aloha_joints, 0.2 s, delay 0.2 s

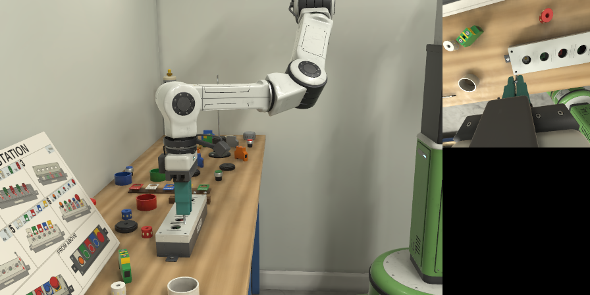R joints -88 56 71 69 129 93 -153, 629 543 110, 0 0 -100, 0 -100 0, 8. Torso joints 540. Base. Camera 435 1451 459, 12 -97 -23, -99 -12 -3
[-1.538, 0.970, 1.232, 1.198, 2.246, 1.621, -2.677, 0.08, 0.540, 0.000, 0.000, 0.000]

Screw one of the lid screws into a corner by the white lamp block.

[-1.523, 0.953, 1.246, 1.149, 2.262, 1.570, -2.661, 0.00, 0.540, 0.000, 0.000, 0.000]
